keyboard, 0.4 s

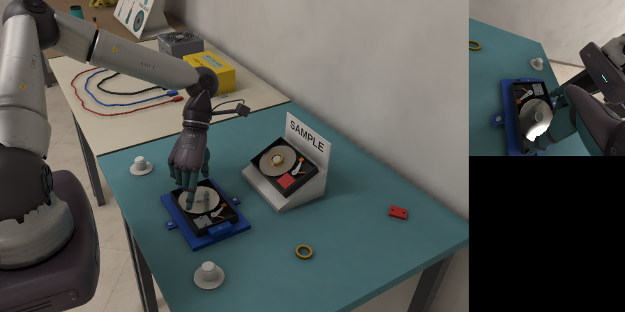R -88 609 732, 1 100 0, -26 0 -97, 71, tips 15 -12 123, 15 106 124, 7 44 77, -10 40 66, -22 39 59. Base. Camera 668, 0 58 82, 100 1 0

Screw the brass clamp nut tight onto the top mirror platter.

> d9 r3 s5 q6 x22 thumb 0 16 0 index 0 -13 1 middle 0 0 -1
